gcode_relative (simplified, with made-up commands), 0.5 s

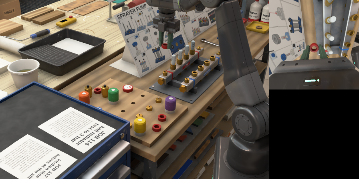R 432 -452 151, 0 0 -100, -92 38 0, 31. Base. Camera 230 1045 846, 19 -83 -53, -97 -22 0

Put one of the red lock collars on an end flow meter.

G91 G1 X-80.8 Y-77.5 Z22.4 A0.0 B0.0 C0.0 S20.8
